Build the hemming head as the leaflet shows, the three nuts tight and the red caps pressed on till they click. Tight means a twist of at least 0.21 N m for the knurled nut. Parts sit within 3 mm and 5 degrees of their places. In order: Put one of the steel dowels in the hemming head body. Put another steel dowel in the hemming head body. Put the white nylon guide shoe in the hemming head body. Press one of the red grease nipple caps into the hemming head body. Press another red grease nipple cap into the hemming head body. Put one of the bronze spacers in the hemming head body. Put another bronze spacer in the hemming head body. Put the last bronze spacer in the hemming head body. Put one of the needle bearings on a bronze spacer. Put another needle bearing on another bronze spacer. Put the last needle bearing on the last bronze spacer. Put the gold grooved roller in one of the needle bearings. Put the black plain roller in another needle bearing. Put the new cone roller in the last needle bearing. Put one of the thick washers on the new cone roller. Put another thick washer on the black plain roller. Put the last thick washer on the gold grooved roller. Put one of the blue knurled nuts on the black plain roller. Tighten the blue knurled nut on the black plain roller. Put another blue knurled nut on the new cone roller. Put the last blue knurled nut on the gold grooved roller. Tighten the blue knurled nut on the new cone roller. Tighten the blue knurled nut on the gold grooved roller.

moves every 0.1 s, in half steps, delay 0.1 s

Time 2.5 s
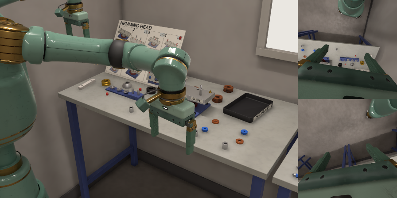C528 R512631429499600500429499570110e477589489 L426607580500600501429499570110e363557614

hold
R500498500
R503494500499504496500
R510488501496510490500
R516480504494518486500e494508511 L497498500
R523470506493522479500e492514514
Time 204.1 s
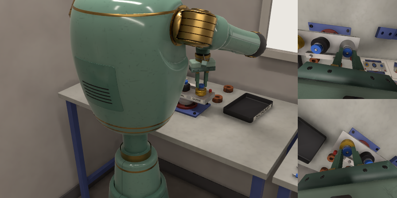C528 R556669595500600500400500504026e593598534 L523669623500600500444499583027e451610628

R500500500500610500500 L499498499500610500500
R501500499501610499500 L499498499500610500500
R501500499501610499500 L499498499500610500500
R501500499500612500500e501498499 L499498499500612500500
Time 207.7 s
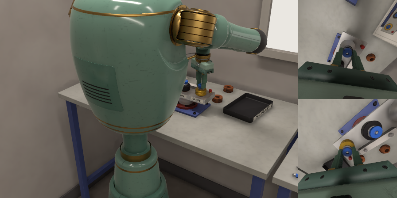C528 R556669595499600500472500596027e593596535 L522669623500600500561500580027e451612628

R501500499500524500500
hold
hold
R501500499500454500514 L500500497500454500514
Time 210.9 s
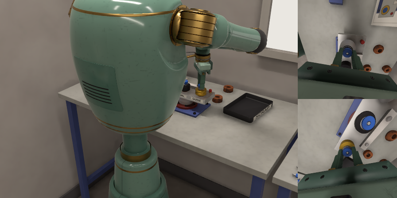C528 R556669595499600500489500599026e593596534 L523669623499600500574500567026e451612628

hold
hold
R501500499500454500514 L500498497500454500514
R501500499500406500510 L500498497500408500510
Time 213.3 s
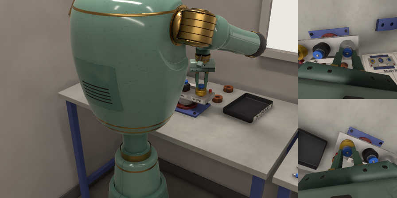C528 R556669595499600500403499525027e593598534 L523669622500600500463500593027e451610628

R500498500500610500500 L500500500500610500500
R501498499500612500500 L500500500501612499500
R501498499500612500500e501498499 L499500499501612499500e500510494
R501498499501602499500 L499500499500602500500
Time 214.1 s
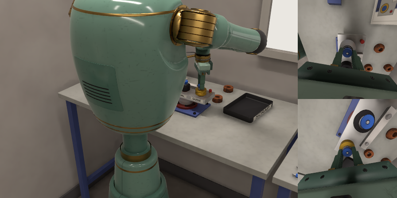C528 R556669595499600500491500600027e593597534 L523669623499600500575500567027e451612628

hold
R501498499500452500515 L500500497500454500514
R501498499500406500509 L500500497500408500509
R501498499500390500500 L500498500500390500500
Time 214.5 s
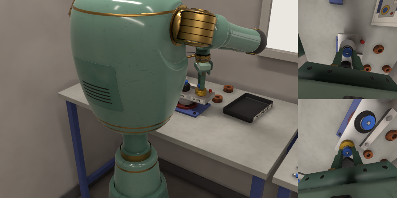C528 R556669595499600500468500595041e593597534 L523669622500600500557500582041e451611628

R499500499500390500500 L500498500500390500500
R500500500500390500500 L500498500500390500500
R500500500500390500500 L500498500500390500500e500502500
R499500499500390500500 L500498500500390500500
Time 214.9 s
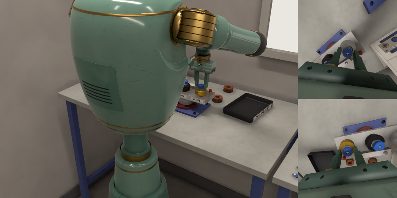C528 R557669595499600500408499540036e593599533 L523669623500600501478499598036e451611628

R499500499501390499500 L500500497500390500500
R500498500501390499500 L500500500500390500500
R500500500500390500500 L500500500500390500500
R499500499499392499500 L500498500500392500500
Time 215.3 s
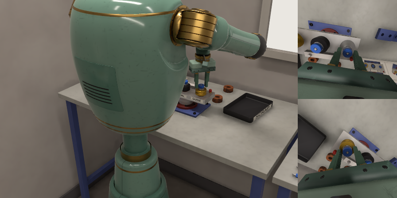C528 R557669595499600501409500459036e592601533 L523669622500600501413499549036e451610629

R499500499499398499464 L499498499500398500464
R499498499500434500500 L499498499500434500500
R500498500500482500500 L499500499499482499500
R499498499500540500500 L499500499499542499500
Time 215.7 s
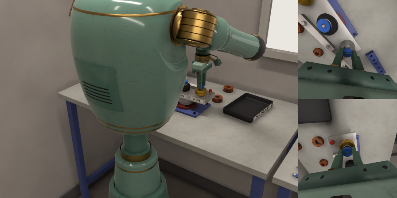C528 R556669595499600500447500415026e592602533 L523669623499600501400499492026e451609630

R499498499500588500500 L499500499500588500500e499510493
R500498500500608500500 L499500499500608500500
R500498500500610500500 L499500499500610500500
R500498500501610499500 L499500499501610499500
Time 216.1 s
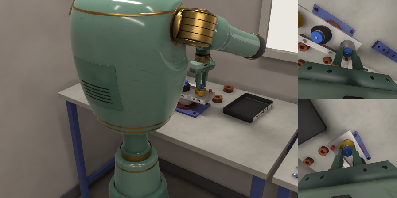C528 R556669595499600500407499463026e592600533 L523669623500600500415500553026e451610629

R500498500501612499500 L499500499500610500500
R500498500500612500500 L499500499500610500500
R500498500500610500500 L499500499500610500500
R501498499500610500500 L499500499500612500500
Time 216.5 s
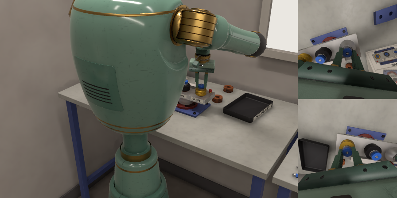C528 R556669595499600500406499535026e593599534 L523669623500600500472500596026e451610628

R501498499501610499500 L499500499500612500500e500510494
R501498499501612499500 L499500499500610500500
R501498499500604500500 L499500499500602500500
R501498499500564500500 L499500499500564500500
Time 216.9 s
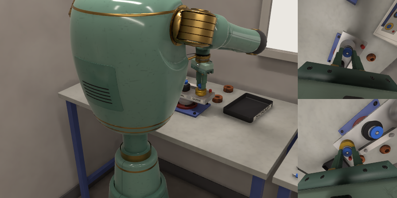C528 R556669595499600500472500596026e593596535 L523669622500600500561500580026e451612628

R501498499500522500500 L499500499500524500500
hold
hold
R501498499500454500514 L499500499500454500515
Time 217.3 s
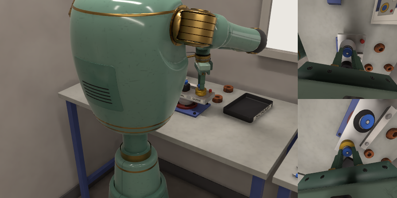C528 R556669595499600500491500600026e593596535 L523669622500600500575500566026e451612628

R501498499500408500510 L499500499500408500510
R499500499500390500500 L500500500500390500500
R499500499500388500500 L500498500500390500500
R499500499500390500500 L500498500500390500500e500500500
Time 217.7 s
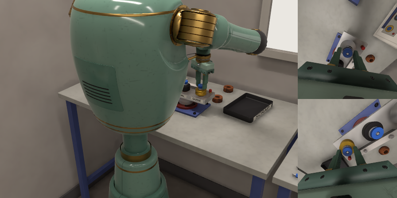C528 R556669595499600500433499574036e593598534 L523669622500600500520500598036e451611628

R500500500500390500500 L501498499500390500500
R500500500500390500500 L500498497500390500500
R499498499501390499500 L500498500500390500500
R499498499501390499500 L500500500500390500500
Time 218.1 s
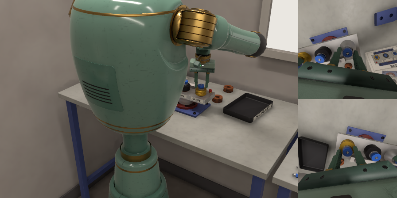C528 R556669595499600500400499500036e593600533 L523669622500600501441499581036e451610629

R500500500500390500500 L499500499500390500500
R501500499499390499500 L499498499500390500500
R499500499499398499464 L500498500500398500464e500500500
R499500499500434500500 L500498500499434499500
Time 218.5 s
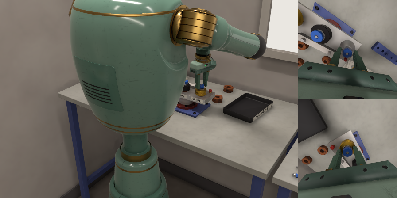C528 R557669595500600500432500427034e592601533 L523669622499600501401499512036e451609629

R499500499500482500500 L499500499499480499500
R499500499500540500500 L499500499500540500500
R499500499500588500500 L499500499500588500500
R500500500500608500500 L500500500500608500500
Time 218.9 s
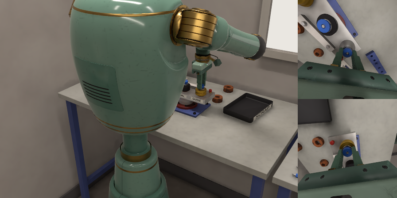C528 R557669595500600500437500422027e592601533 L523669622500600500400500505027e451609629

R500500500500610500500 L500500500500612500500
R500500500500610500500 L500500500500612500500
R500500500500612500500 L499500499501610499500
R500500500500612500500 L499500499501610499500
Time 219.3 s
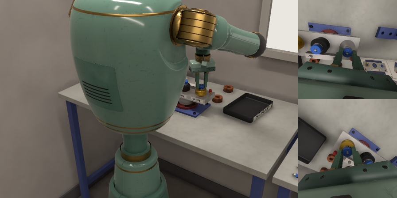C528 R556669595499600500400499504027e593599534 L523669623500600500444500583027e451610629

R500500500501610499500e501498499 L499500499500610500500e500510494
R500500500501610499500 L499500499499610501500
R503500500500612500500 L499500499500612500500
R503500500500612500500 L499500499500612500500
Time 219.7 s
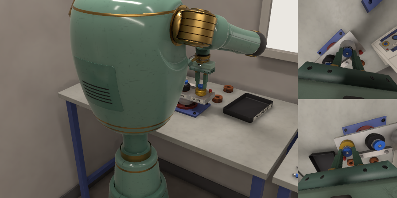C528 R556669595499600500436500577027e593598534 L523669623500600500524500597027e451611628

R503500500501604499500 L499500499501604501500
R503500500501564499500 L499500499501564501500
L499500499500522500500
hold
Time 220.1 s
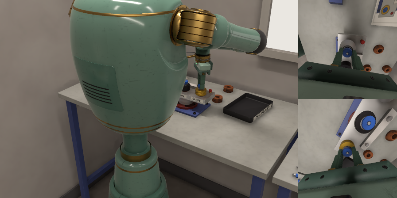C528 R556669595499600500490500600027e593597534 L523669623500600500575500567027e451612628

R501500499500500500500
hold
hold
R501500499500454500515 L499500499500454500514
R501500499500408500509 L499500499500408500509
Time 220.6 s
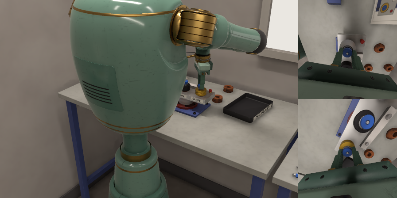C528 R556669595499600500478500598042e593597534 L523669623500600500565500576027e451611628

R501498499500390500500 L499500499500390500500e501500499
R500498500501388499500 L499500499500390500500
R497498500500390500500 L501500499500390500500
R499500499500390500500 L501500499500390500500
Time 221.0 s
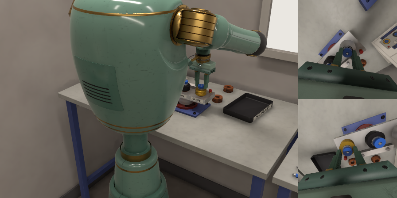C528 R556669595499600500413499549036e593598534 L523669622500600501489499599034e451611628

R500500500500390500500 L500500500500390500500
R500500500500390500500 L500498500500390500500
R499500499500390500500 L499498499500390500500
R499500499500390500500 L499498499500390500500e500502500
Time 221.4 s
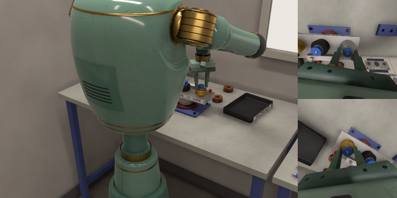C528 R556669595499600500402499479036e592600533 L523669622500600501426499567036e451610629

R499498499500390500500 L500500500499390499500
R500498500500398500464 L500500500499398499464
R500500500501434499500 L500498500500434500500
R499500499501482499500 L499498499500482500500
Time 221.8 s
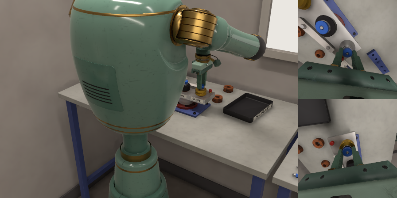C528 R556669595499600500444500417027e592601532 L523669623500600500400500496027e451610629

R499500499500540500500 L500498497500540500500
R499500499500588500500 L500498497500588500500
R500500500500608500500 L499498499500608500500
R500500500500610500500 L499498499500610500500
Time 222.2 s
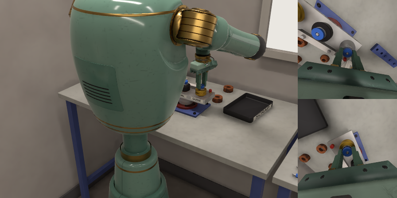C528 R556669595499600500411500454026e592601533 L523669623500600500410500544026e451610629

R500500500500610500500 L499498499500610500500
R500500500500612500500 L499498499500612500500
R500500500500612500500 L499498499500612500500e500510494
R500500500500610500500 L499498499500612500500
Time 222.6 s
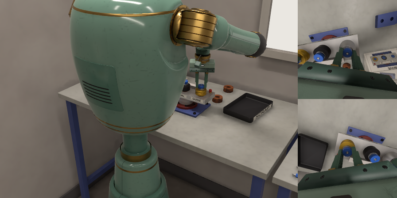C528 R556669595499600500406499535026e593599534 L523669623500600500473500596026e451611628

R501500499500610500500 L499498499500610500500
R501500499500612500500 L499498499500610500500
R501500499501612499500 L499498499500610500500
R501500499501604499500 L499498499500602500500
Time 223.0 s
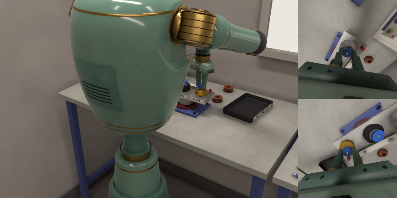C528 R556669595500600500462500593027e593597534 L523670622500600500553500585026e451612628

R499500499500566500500 L499498499500564500500
R499500499 L499498499500524500500
R499500499500506500500
hold
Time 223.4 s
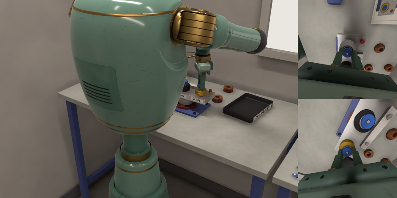C528 R556670595500600500490500599026e593596535 L523670622500600500575500566026e451612628

hold
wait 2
R499500499500456500514 L499498499500454500515
R499500499500410500510 L499498499500408500510
R499500499500392500500 L500498500500390500500e500500500
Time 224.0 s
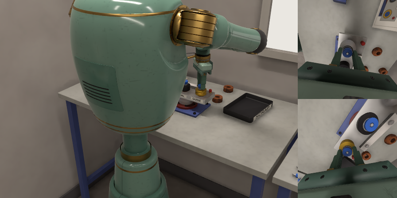C528 R556670595500600500458500591036e593597534 L522669622500600500549500587037e451611628

R500498500500390500500 L500498500500390500500
R501498499500390500500 L500500500500390500500
R500498500500390500500 L500500500500390500500
R500500500500390500500 L500500497500390500500
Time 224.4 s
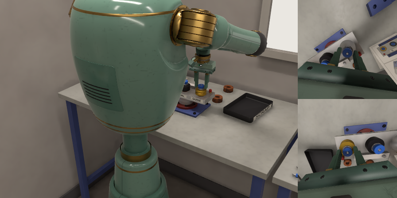C528 R556669595499600500405499531036e593599533 L523669623500600501468499595036e451611628

R500500500499390499500 L499498499500390500500
R500500500500390500500 L500498500500390500500
R499498499500390500500 L500500500500390500500e500500500
R500500497500390500500 L500500497500390500500
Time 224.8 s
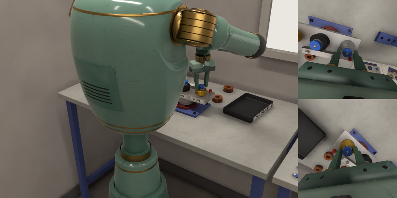C528 R556669595499600500413499450036e592600533 L523669623500600501409499541036e451610629

R499500499500398500464 L499498499499398499464
R500500500500434500500 L500498500499434499500
R499498499501480499500 L500500500500480500500
R499498499501534499500 L500500500500534500500
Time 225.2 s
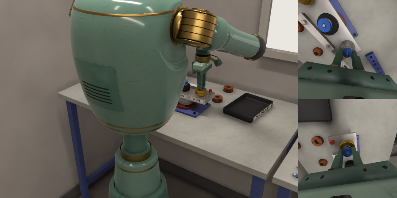C528 R557670595500600500447500416027e592601532 L523669622500600500400500493027e451609629

R499498499500576500500 L500500500500578500500
R499498499500596500500 L500500500500596500500
R500498500500600500500 L500500500501598499500
R500498500501600501500 L500500500501598499500e500508494
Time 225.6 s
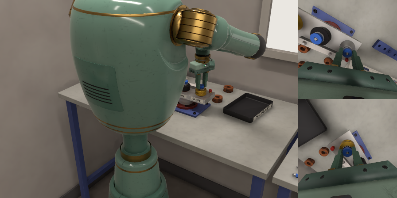C528 R556670595500600500407500464028e592600533 L523669622500600500416500554027e451610629

R500500500501600501500 L500500500500598500500
R500500500500598500500 L500500500500598500500
R500500500500600500500 L499500499500598500500
R500498500500600500500e500500500 L499500499500598500500
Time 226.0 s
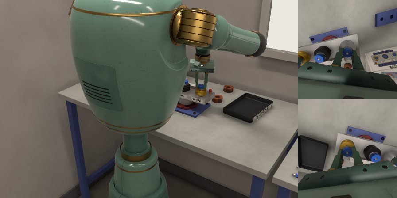C528 R556670595500600500407500536027e593598534 L523669622500600500473500596027e451611628

R501498499500598500500 L499498499500600500500
R501498499500594500500 L500498500501594499500
R501500499500582500500 L501498499501582499500
R500500497500548500500 L501500499501550501500
